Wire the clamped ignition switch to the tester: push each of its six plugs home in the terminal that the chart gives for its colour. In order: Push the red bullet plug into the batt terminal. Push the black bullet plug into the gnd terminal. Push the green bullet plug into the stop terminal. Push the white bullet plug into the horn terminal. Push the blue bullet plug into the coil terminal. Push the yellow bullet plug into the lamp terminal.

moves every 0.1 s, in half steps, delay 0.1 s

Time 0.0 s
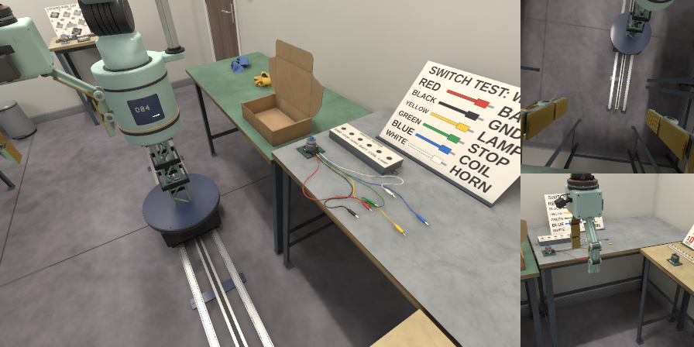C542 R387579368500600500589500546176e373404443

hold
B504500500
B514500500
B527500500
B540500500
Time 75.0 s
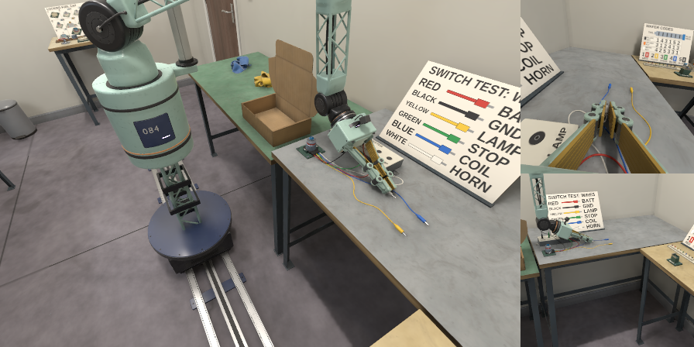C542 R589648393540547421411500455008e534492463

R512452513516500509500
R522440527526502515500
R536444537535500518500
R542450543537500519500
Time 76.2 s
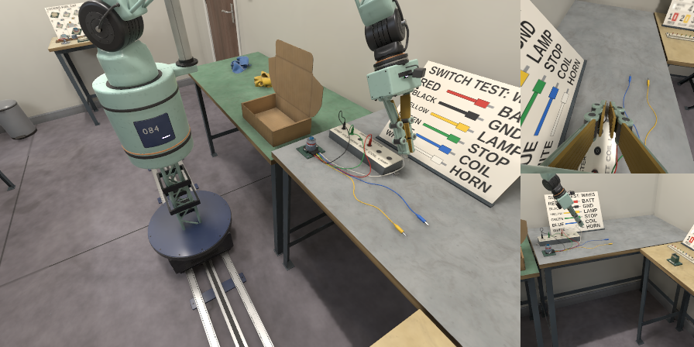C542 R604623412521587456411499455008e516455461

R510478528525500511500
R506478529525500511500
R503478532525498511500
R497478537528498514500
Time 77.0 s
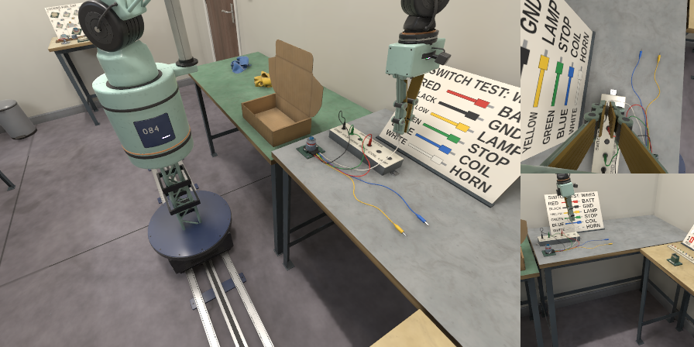C542 R603614428504600491411499454007e513452455

R472486553539500519500
R468494549541500520500
R465498546541500520500
R463506545541500520500
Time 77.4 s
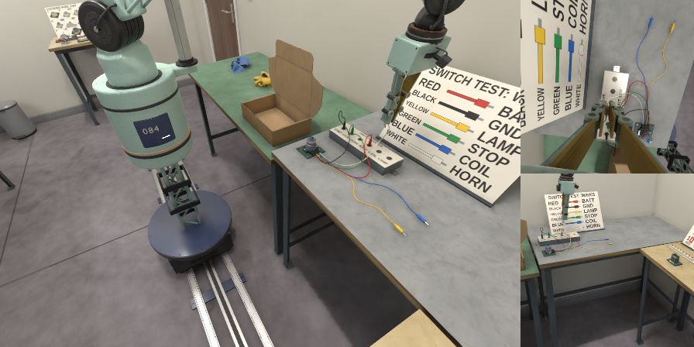C542 R596612439491598516411499454007e514456449

R457514542539500519500
R460534534536500516500
R466550526531500514500
R478562516520500510500
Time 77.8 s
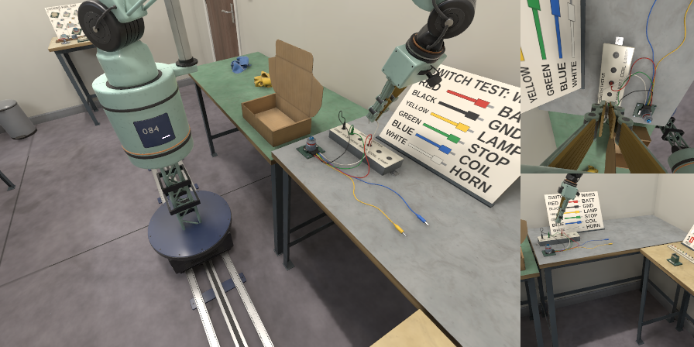C542 R588618446480590538411500454007e518466442

R490562505
R497558500
R500552500
R499536501
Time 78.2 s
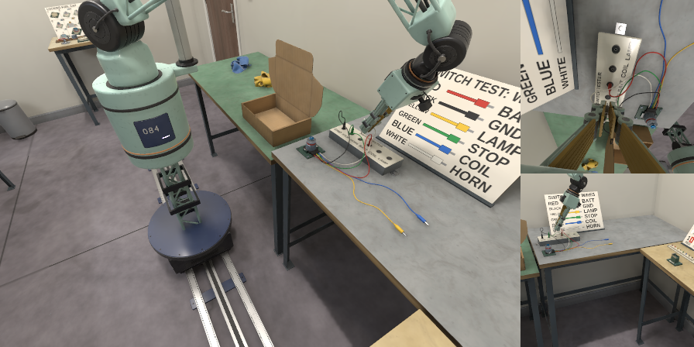C542 R587630447478588542411500454007e522477438

hold
R500500500
hold
hold
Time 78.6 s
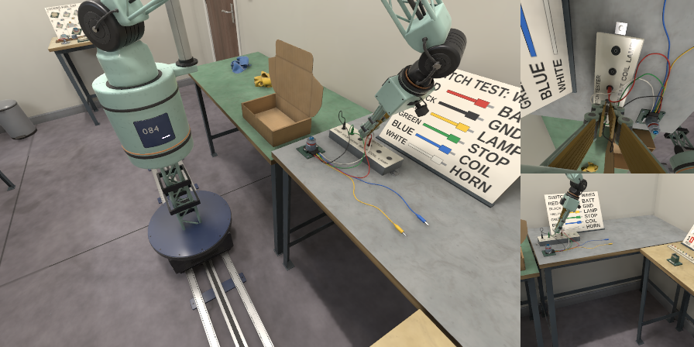C542 R587632447479588541411500454007e522477439

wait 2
R500502500
R501504499
R501508499
R500510500
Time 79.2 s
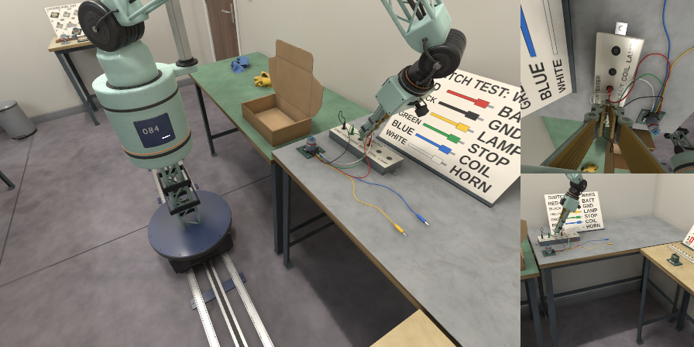C542 R587632447478588541411500454007e523478438

R500512500
R500514500
R500518500
R500520500
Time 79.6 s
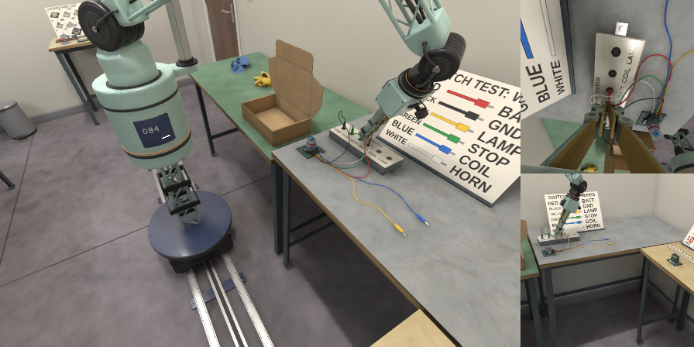C542 R587635447478588542411500454007e523480438

R500518500
R499520501
hold
hold
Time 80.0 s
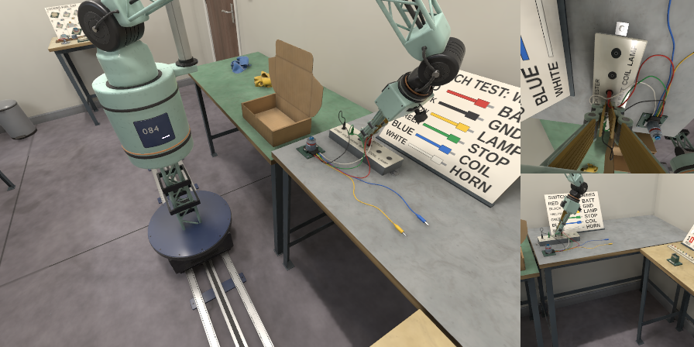C542 R587637447478588542411500454008e524481438

hold
hold
R500504500
R500498500
hold
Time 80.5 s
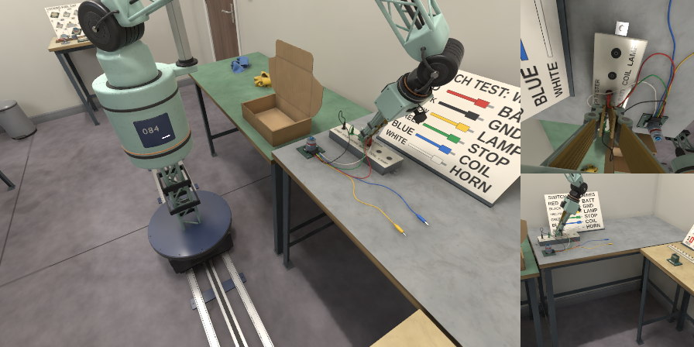C542 R587637447478588542411500454007e524481438

hold
R500498500500500500511
R500500500
hold
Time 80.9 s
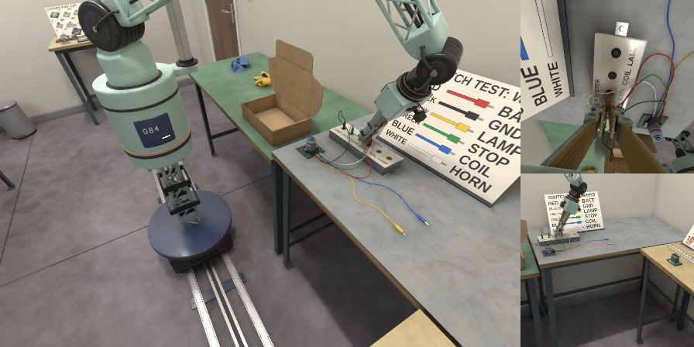C542 R587637447479589541411500454008e524480438

hold
hold
hold
hold
R501482496
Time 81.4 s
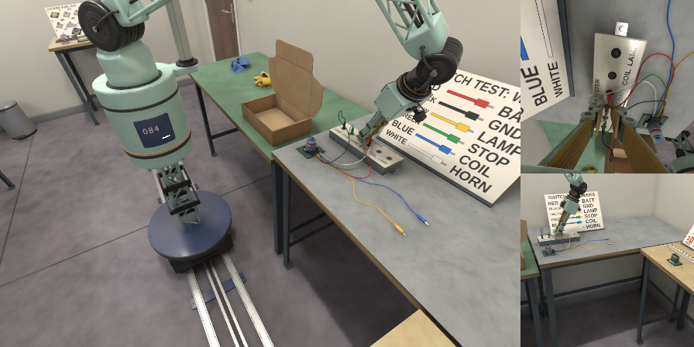C542 R587637447479589541411500454019e524480438

R505464491
R506450487
R506452487
R508454488
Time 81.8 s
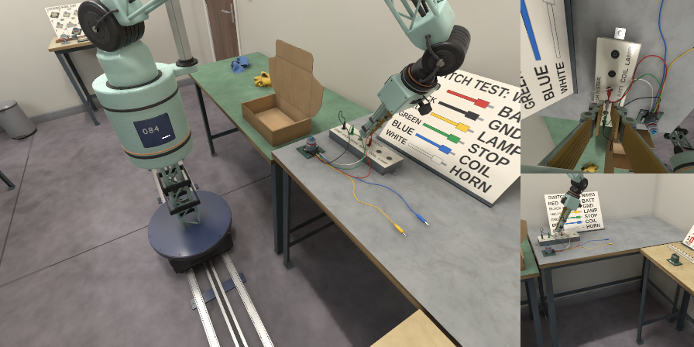C542 R588627445479589541411501454019e521475438

R506462490
R502478494
R500492497
hold
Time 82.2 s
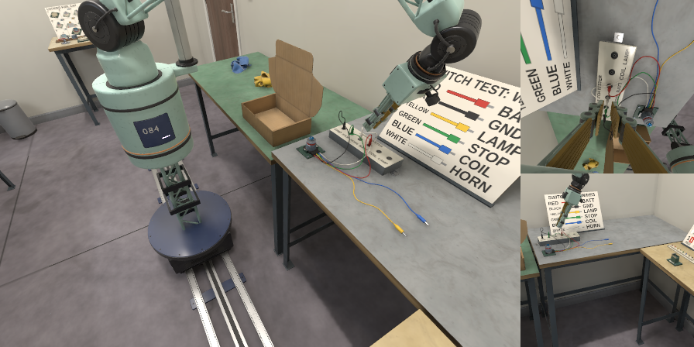C542 R589622443479589541411500454019e520473438

hold
R503498484491500498500
R505496467481500491500
R506492457472502486500
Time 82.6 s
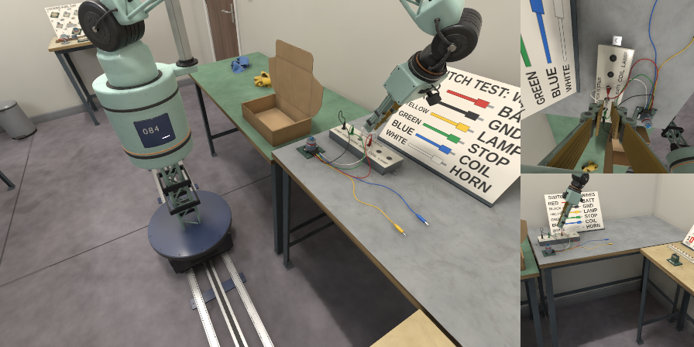C542 R590622440481591536411500454019e519470438

R507492450468502485500
R509492447464502484500
R508492446462502485500
R508494446462502485500
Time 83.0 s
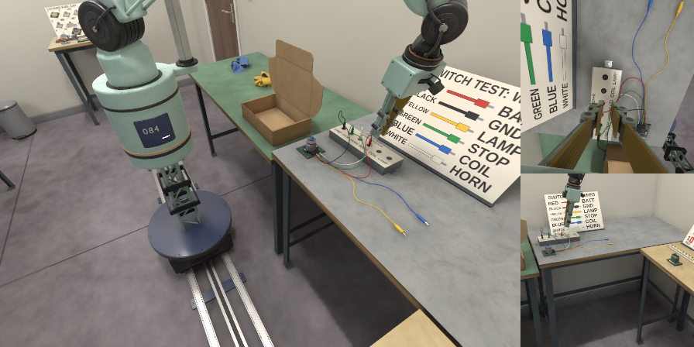C542 R591620429492599515410499456019e514459442

R509498444461502484500
R509504444461502484500
R509506444461500484500
R509512444462500485500
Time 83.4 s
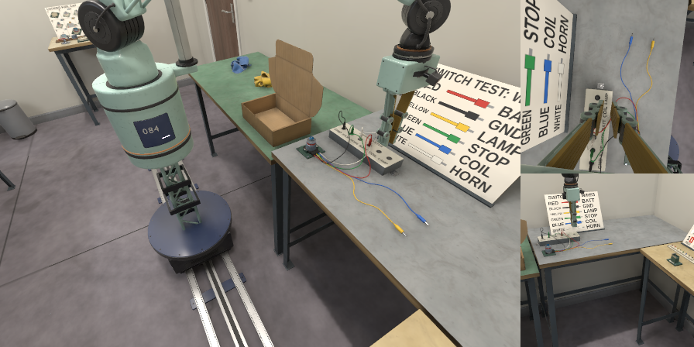C542 R593621416503599490409498458019e511453447

R509514447465502485500
R508514451467502486500
R507516456471502488500
R507516458472502489500
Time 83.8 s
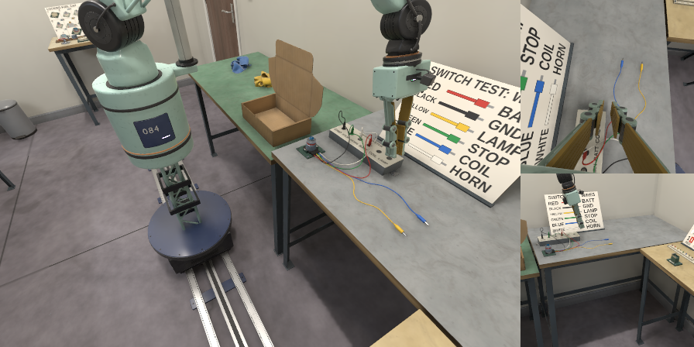C542 R595624405512595470409498459019e512453450

R506518457472502489500
R507520458472500489500
R507520458472500489500
R510522455472502489500
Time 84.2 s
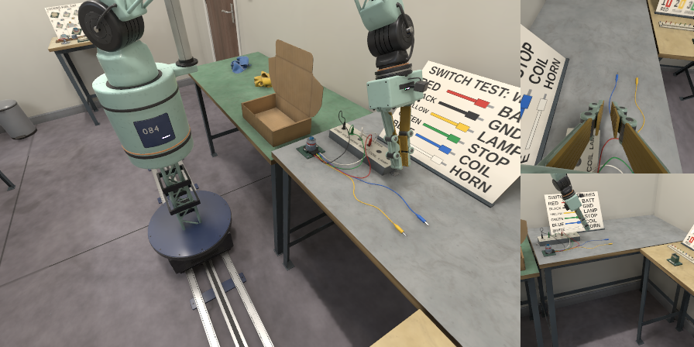C542 R596628396518587454408498460019e515457451

R510526453471502488500
R509528447469502486500
R509530441468502485500
R512532436464502484500
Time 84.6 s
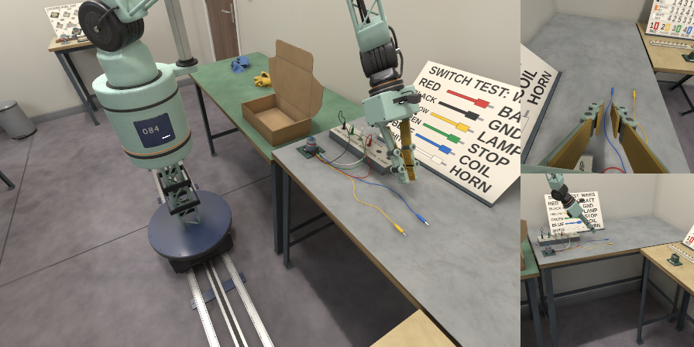C542 R598634385524575438408498462019e521468450

R513538434462502483500
R512536438462500483500
R508530448468500485500
R506522463475500489500
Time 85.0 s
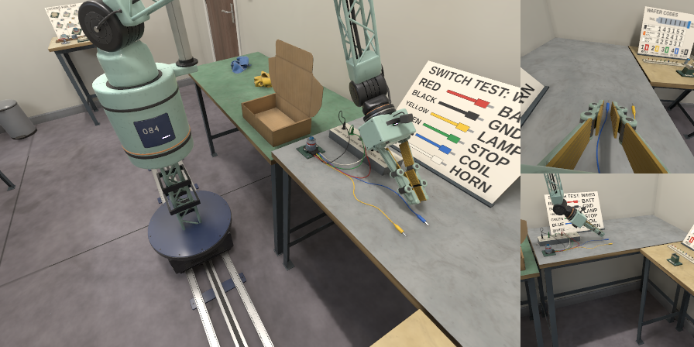C542 R600641371530556423407499463019e528485448

R503510481485500492500
hold
R499500501
hold
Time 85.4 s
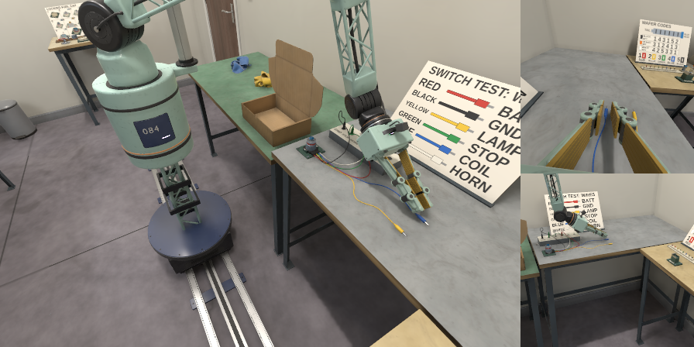C542 R601642369532550420407500463019e530490448

hold
hold
hold
R501512496
R502522491
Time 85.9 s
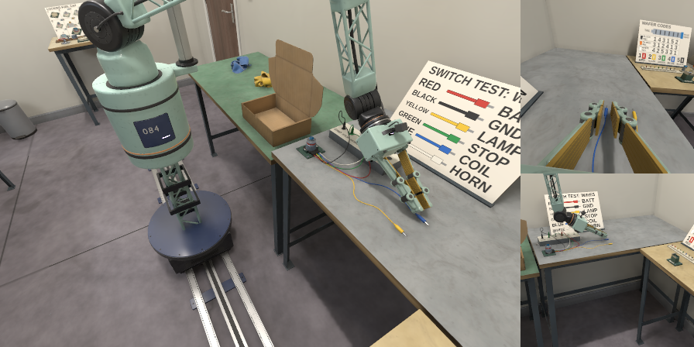C542 R601642369532550420407500463019e530491448

R505528488
R504522490500502500500
R501514496
hold
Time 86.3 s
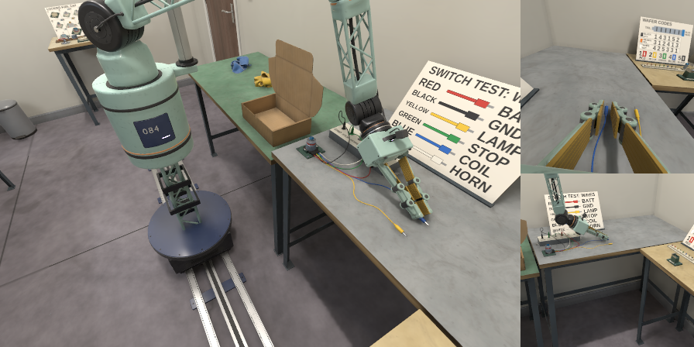C542 R601647367531550419407500464019e532496446

R500502500500498500500
hold
hold
R500502500500500500491
